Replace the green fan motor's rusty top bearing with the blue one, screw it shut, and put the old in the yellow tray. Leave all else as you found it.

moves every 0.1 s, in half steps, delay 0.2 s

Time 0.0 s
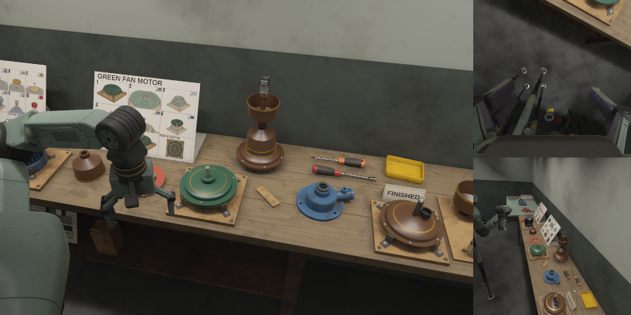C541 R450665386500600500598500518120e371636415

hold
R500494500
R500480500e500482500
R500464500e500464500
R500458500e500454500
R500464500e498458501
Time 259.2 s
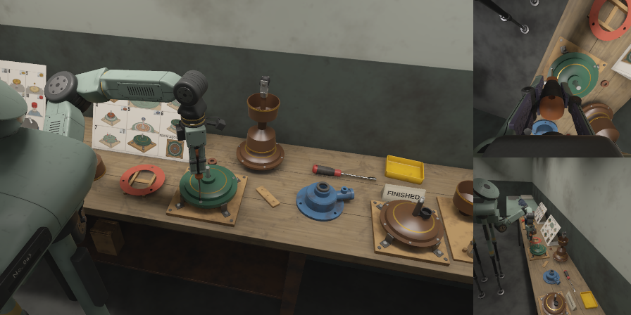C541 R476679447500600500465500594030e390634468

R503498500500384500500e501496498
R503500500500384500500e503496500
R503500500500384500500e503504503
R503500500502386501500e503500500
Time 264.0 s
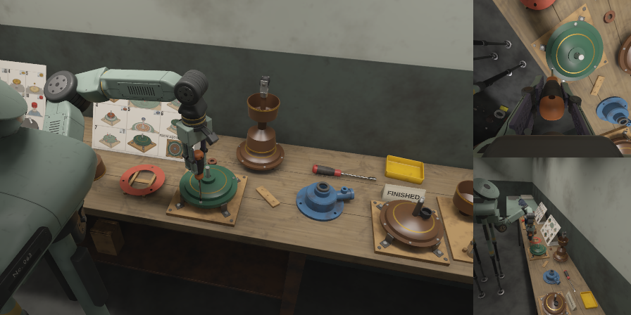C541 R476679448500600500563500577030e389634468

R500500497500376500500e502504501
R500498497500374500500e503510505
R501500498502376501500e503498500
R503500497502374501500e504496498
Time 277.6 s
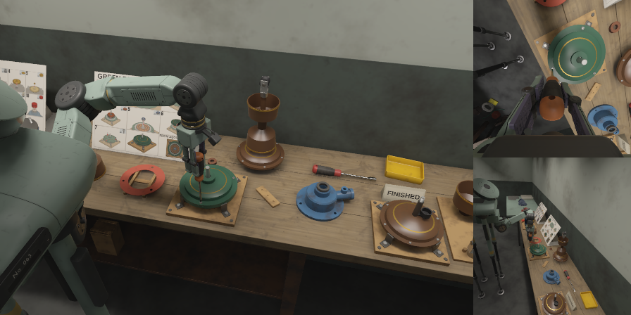C541 R476680448500600500567500574030e392644472

R504502501502618501500e504500501
R503502500500618500500e503498500
R503502500500618500500e500498500
R503502500500618500500e502502501
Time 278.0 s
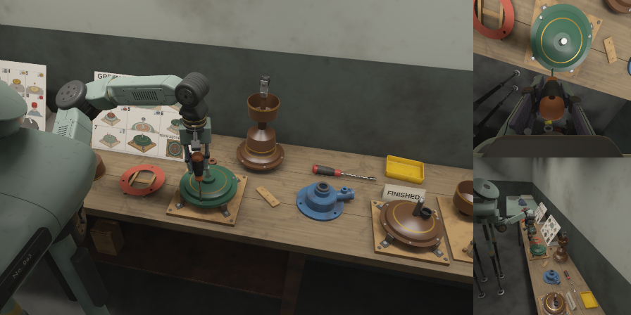C541 R476680448500600500600500499030e393643472

R503502500500608500500e506506502
R503502500500570500500
hold
R500502500501504498500
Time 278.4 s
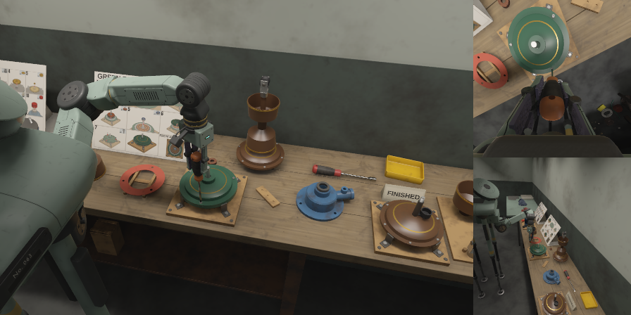C541 R477680448500600499570500428030e394644472

hold
hold
R500496500500480500500
R499492502500456500500
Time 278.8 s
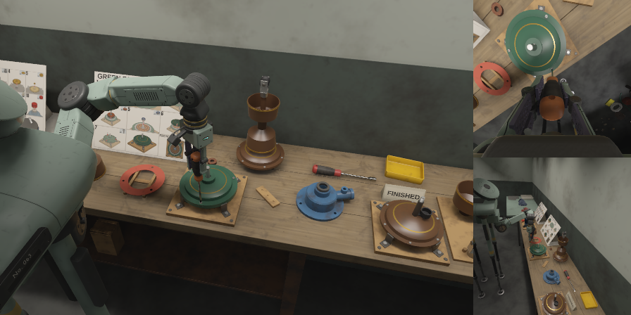C541 R477680448500600500566500425030e394644472

R499490502500422500500e481456482
R497494500500394500500
R497498500500380500500e485464483
R497500500501376498500e489478488
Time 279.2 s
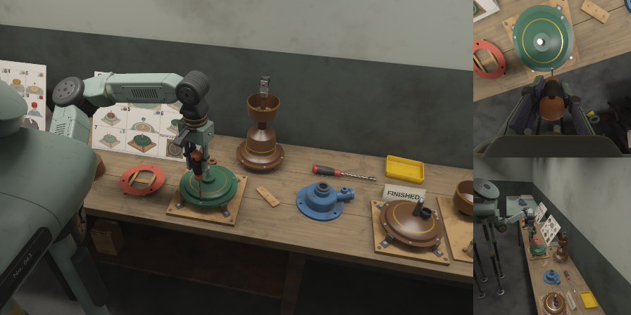C541 R477679448500600500590500456030e392640471

R497500500500376500500e493492497
R496500499500372500500e496500499
R497500497500376500500e496500499
R497500497500376500500e498498499
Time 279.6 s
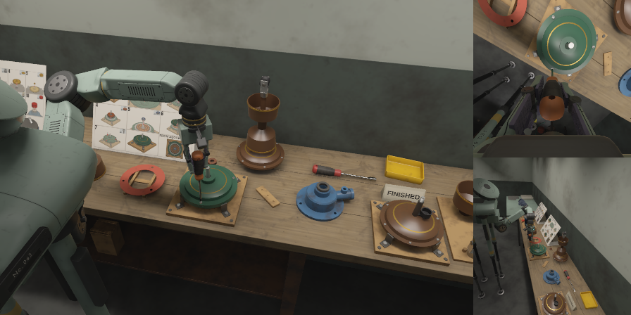C541 R476679448500600500591500542030e389634468

R500498497500374500500e502502501
R500498497500374500500e500500500
R500500497500374500500e500496497
R500500497500376500500e503500500
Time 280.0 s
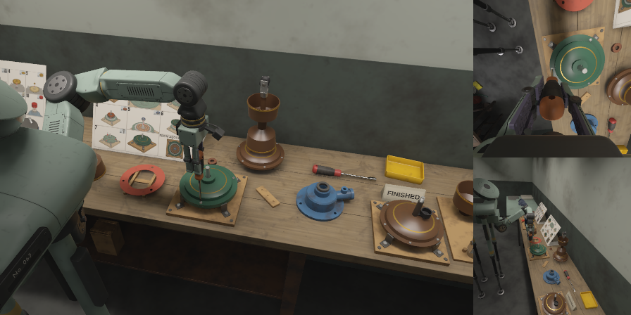C541 R476679447500600500523500597030e389634468

R501500496500376500500e504502501
R503500497500374500500e504496498
R503500497500374500500e506498499
R503498500500374500500e506502502
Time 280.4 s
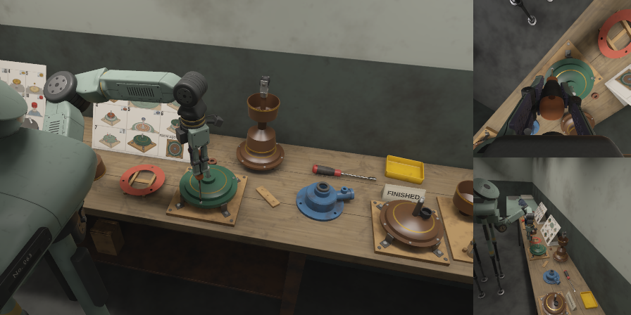C541 R476679447500600500440500580030e389634468

R503498500500374500500e507508503
R503500500500374500500e504502501
R503500500500374500500e506504502
R503500503500376500500e501484493
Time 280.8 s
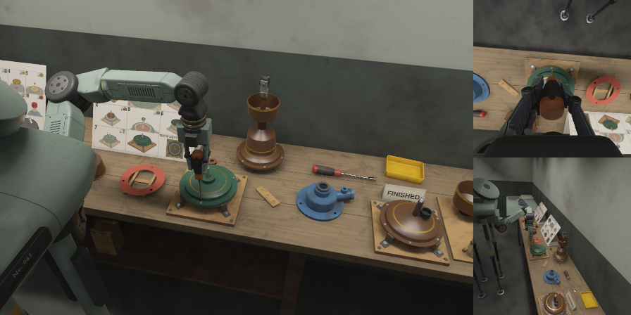C541 R476679446500600500400500502030e390634468

R503508503500380500500e498486493
R502512501500402500500e498494496
R500510500500484500500e504522511
R498504499500566500500e511544522
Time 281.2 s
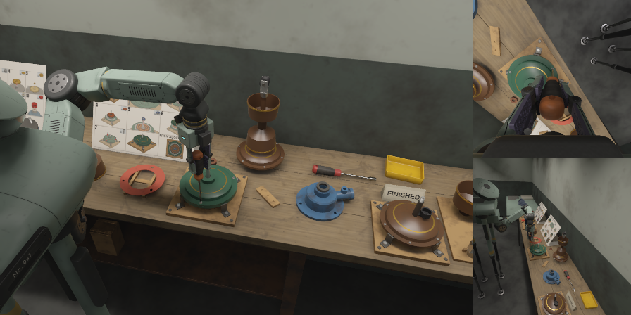C541 R477680447500600500433500426030e390632467

R498504499499612502500e511544522
R498504499497622500500
R497504500497624500500
R496504499498624499500e502526510
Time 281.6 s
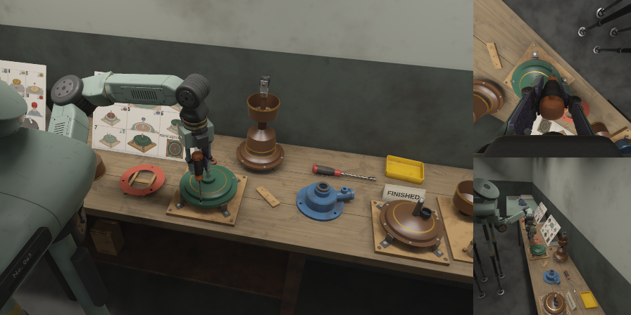C541 R477680447500600500408500461030e392638470

R496504499500624500500e496506502
R497504500500622500500e497502500
R497504503499622502500e497502500
R497504503499626502500e497502500
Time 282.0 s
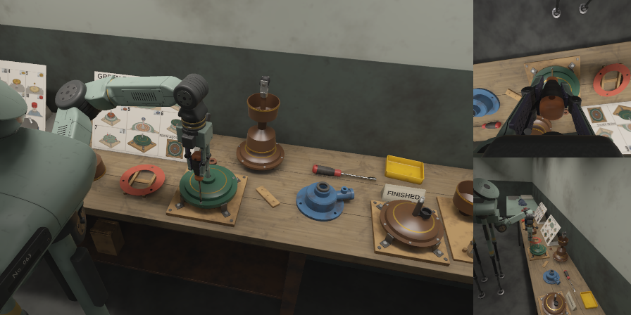C541 R476681446500600500410500544030e393643472

R497504503500624500500e497500500
R499504502500622500500e497500500
R500504503500624500500e502504501
R500504503500624500500e500502500
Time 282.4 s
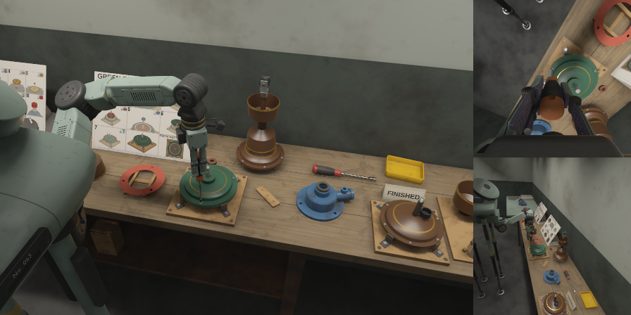C541 R476681447500600500476500597030e392643472

R500504503500622500500e498496499
R500502503500622500500e500500500
R502502504500622500500e501498498
R503502503500622500500e506506502
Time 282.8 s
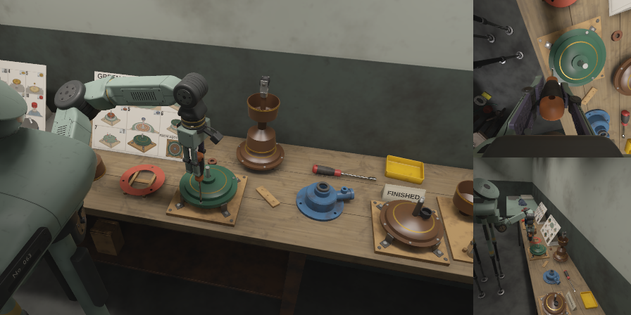C541 R476681447500600500559500581030e392643472

R503502503500624500500e503498500
R503502500501626498500e504502501
R503502500501626498500e503500500
R504502498501616498500e506504502
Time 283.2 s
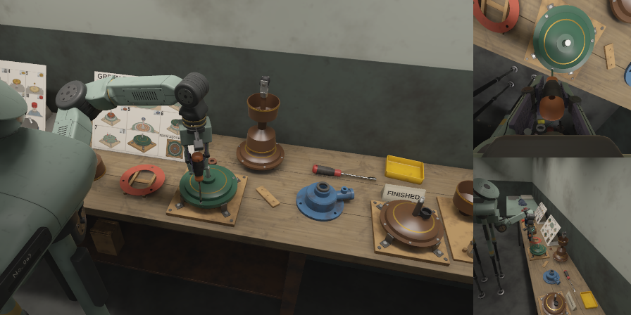C541 R476681448500600499600500509030e393644472

R503502500500574500500
R503502500500532500500e500500500
R500502500
hold
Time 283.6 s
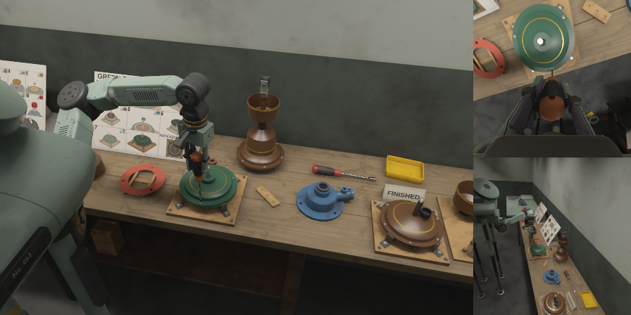C541 R477681448500600500585500447030e393644472

R500500500
R500488500
R498474499
R491466498501498498500
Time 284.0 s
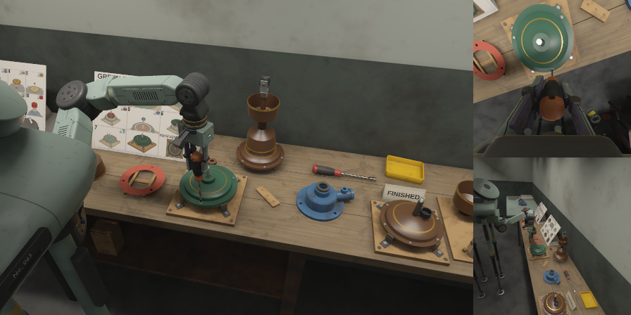C541 R477681448500600499584500446030e393643472

R481458498501492498500
R469472501502484501500
R458482505499478502500
R448480504499472502500
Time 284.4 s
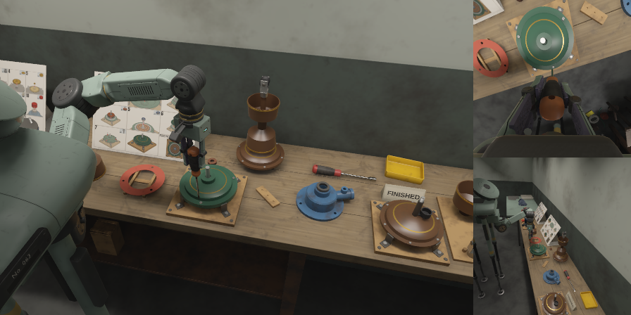C541 R474675448501600500586499449030e392641471

R443476503500470500500
R449478503500474500500
R453480501499476502500
R463484501499480502500
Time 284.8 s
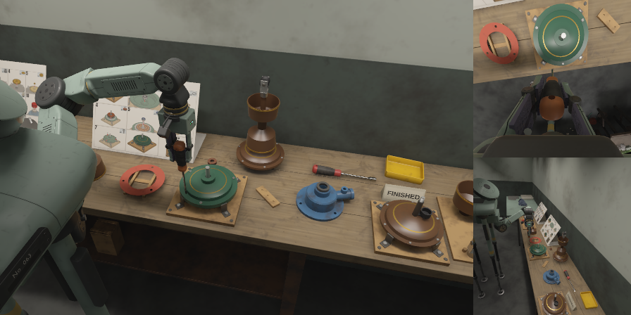C541 R464671449501600500594499467030e382639469

R473488502499486502500
R486494502500492500500
hold
hold
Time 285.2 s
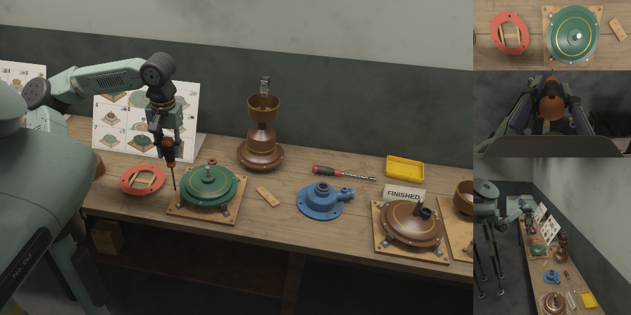C541 R457668449500600500598500479030e374637466

hold
B500499500
B500497500
B501494500
B501492500
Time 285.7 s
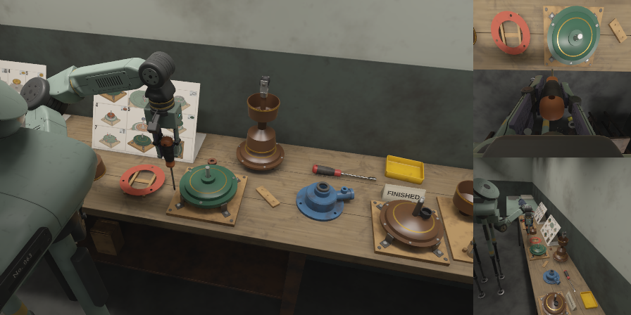C541 R457668449501600500598499480030e373637466

B501489500
B501485500
B502482500
B502480500
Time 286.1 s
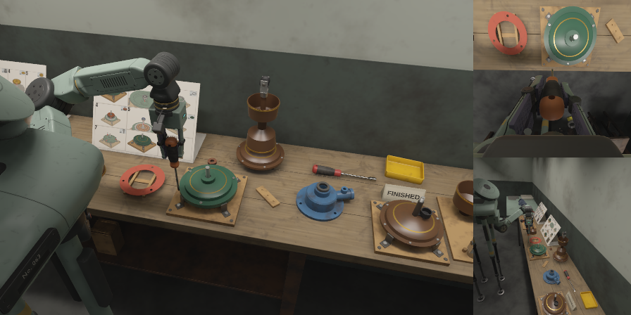C541 R460668448501600500598499480030e376637465

B503477500
B503474501
B503471501
B503470500
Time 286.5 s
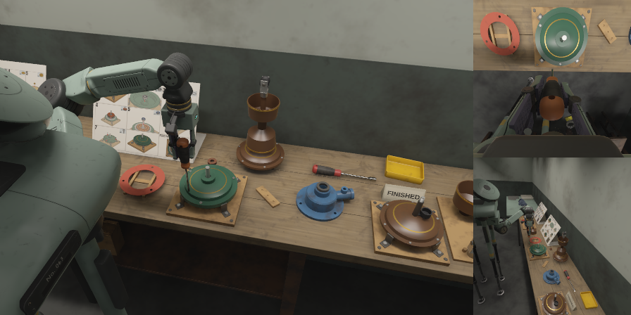C541 R469667447501600500598499480030e384637464

B503468500
B504465500
B504463500
B504460500
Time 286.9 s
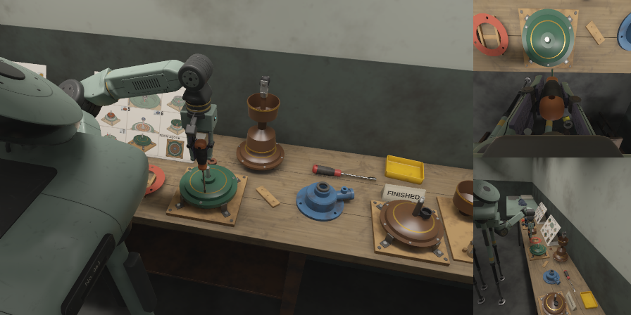C541 R482668446501600500598499480030e396637463

B504460501
B505458501
B505457500
B505455500
